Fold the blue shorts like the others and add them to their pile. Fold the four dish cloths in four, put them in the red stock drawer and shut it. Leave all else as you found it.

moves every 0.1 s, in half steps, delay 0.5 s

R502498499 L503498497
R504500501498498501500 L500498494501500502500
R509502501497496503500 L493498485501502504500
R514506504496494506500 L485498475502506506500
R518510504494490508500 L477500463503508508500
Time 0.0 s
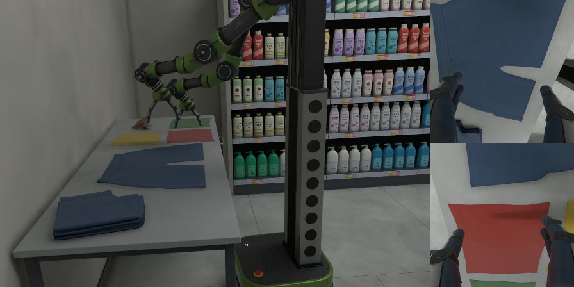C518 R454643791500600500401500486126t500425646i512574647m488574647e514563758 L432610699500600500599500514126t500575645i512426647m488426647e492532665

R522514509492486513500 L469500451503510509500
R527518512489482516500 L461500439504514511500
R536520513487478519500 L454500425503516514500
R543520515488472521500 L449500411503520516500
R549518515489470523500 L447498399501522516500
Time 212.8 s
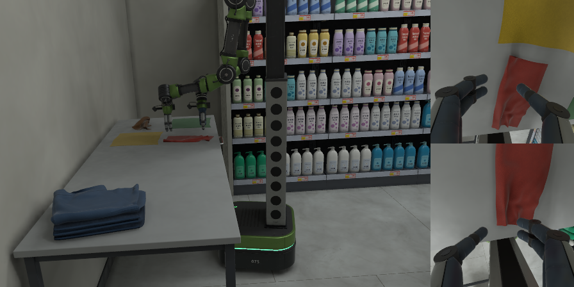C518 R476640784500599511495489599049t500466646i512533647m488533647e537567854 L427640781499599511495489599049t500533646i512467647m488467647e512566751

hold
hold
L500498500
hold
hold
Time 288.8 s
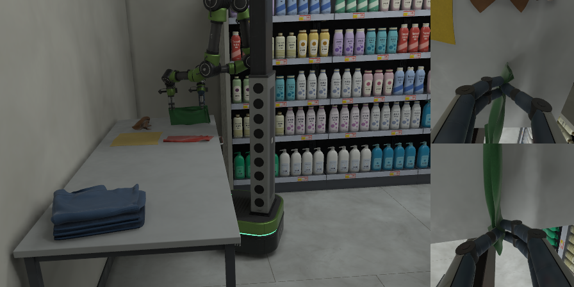C518 R471638881500600508497492600000t500495645i512505646m488506646e554566909 L421637880500600508497492600000t500507644i512494645m488494645e492566809

R504552435524500503500 L504554435526500502500
R502556438523500501500 L503556440526500502500
R504554444523500501500i500479488 L503556446523500501500
R502550451522500501500 L501552453522500501500
R504544461517500501500 L501544460517500501500
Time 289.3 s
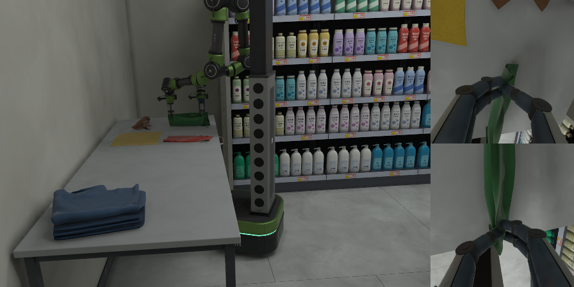C518 R472646867499598521497479598000t500495645i512505646m488506646e545567909 L421646865500598521497479598000t500507644i512494645m488494645e497567804

R503538470513500502500 L502536468515498501500
R503530478511500501500 L503530476511498501500
R505522484508500499500 L503522484509500501500
R503514489
L503506495
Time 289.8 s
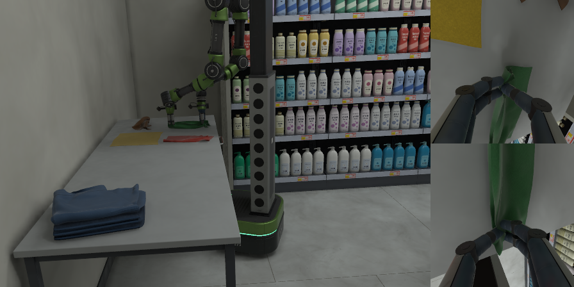C518 R472657856499593538498462593000t500495645i512505646m488506646e533567901 L421657854499593537498463593000t500507644i512494645m488494645e494567803

hold
hold
hold
hold
hold
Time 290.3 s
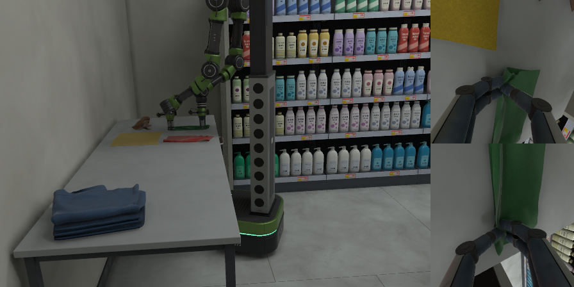C518 R472663851499590544497456590000t500495645i512505646m488506646e528566896 L422662850499590544498456590000t500507643i512494645m488494645e490566802

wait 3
L503498501502500499500
R503500501503500501500t500522486i500483491m500482491 Lt500482489i500514493m500515492
R502498499t500507495i500496497m500494497 L502498499t500494497i500504498m500504498
R503498497t500497500i500503500m500502500 L501498497503500501500t500506501i500494501m500494501
R503496495t500488501i500512501m500510501 L501496496t500511502i500489502m500490501
R503496495502500499500t500492501i500508501m500506500 L502494493t500510502i500491502
R502496493t500486501i500514501m500512500 L502494493502500499500t500511501i500490501m500490501
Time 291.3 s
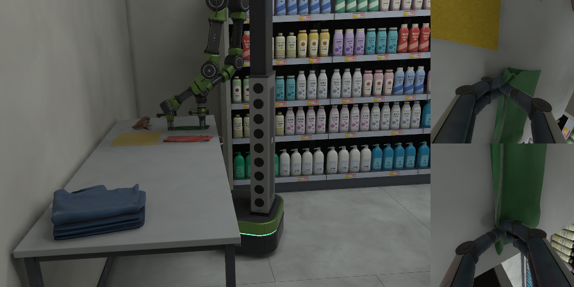C518 R472663851499590544498456590000t500495645i512505646m488506646e528566896 L422662850499590544498456590000t500507643i512494645m488494645e490566802

R502496493503500501500t500496500i500504500m500504500 L502494493t500505500i500495500m500495500
R501494491503500501500t500492500i500508500m500509500 L502494493502500499500t500506500i500494500m500494500
R501494491t500496500i500503500m500504500 L502494493503500501500m500496500
R502494493502500499500t500493500i500507500m500507500 L504496492t500506500i500494500m500494500
R502494493502500499500t500497500i500503500m500504500 L504496492503500501500t500504500
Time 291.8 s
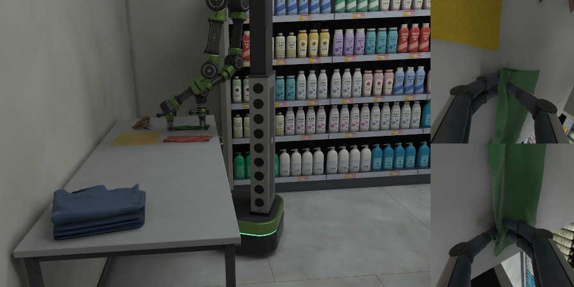C518 R472662851499589545498455589012t500485646i512514647m488514646e528566895 L421662849499589546498454589016t500517645i512484647m488484646e490566802

R502494493503500501500t500494500i500507500m500507500 L504494494502500499500t500505500i500494500m500494500
R502494493503500501500t500496500i500504500m500504500 L503494495504500499500
R502494493t500493500i500507500m500507500 L502494493t500506500i500494500m500494500
R502496493502500499500 L501494491t500504500
R503496489 L503494489
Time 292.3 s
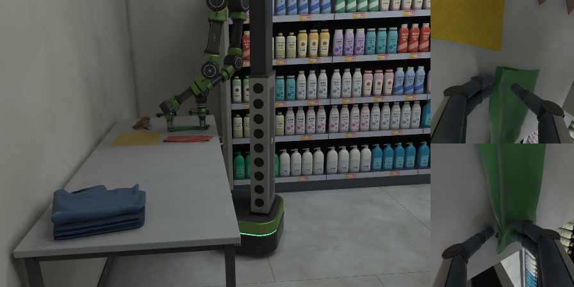C518 R472661849499588547498453588029t500476646i512523647m488523647e527566893 L422661847499588547498453588031t500525645i512477647m488477646e490566802

R503496482 L503496484
R503496478 L503496478
R503494472 L503494472
R502490468 L502490468
R504486467t500499500i500501500 L502486468t500501500i500499500m500499500
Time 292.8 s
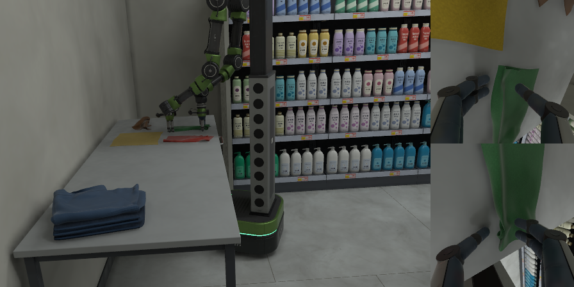C518 R472660847499588548498452588044t500469646i512530647m488530647e526565892 L422660846499587548497452587044t500531645i512470647m488470646e491566801

R503484476498500501500 L503484476498500501500
R503482484494500500500t500498500i500502500m500502500 L503482484494500500500t500503500i500498500m500498500
R503478491487500500500t500498500 L503478491487500500500i500498500m500498500
R504472494483500499500t500496500i500504500m500504500 L503472495483500499500t500504500i500496500m500496500
R503464495479500501500 L503464497479500501500
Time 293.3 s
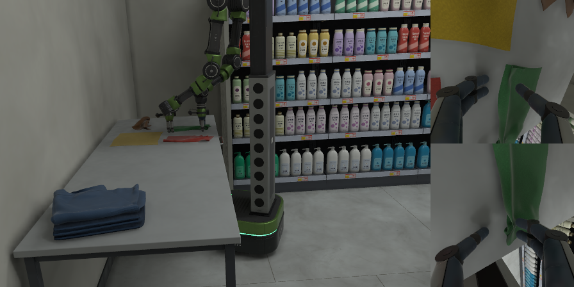C518 R472659841499588548498452588045t500468646i512531647m488531647e524564888 L422659840499587549497451587045t500531645i512469647m488470646e492566800

R501458497475500500500t500497500i500503500m500503500 L501456497475500500500t500503500i500497500m500497500
R500454500473500501500i500502500m500502500 L501452497473500501500i500498500m500498500
R499452503470500499500 L498450501470500499500
R497452505470500499500 L495452504470500499500
R494452508470500499500 L488450508470500499500
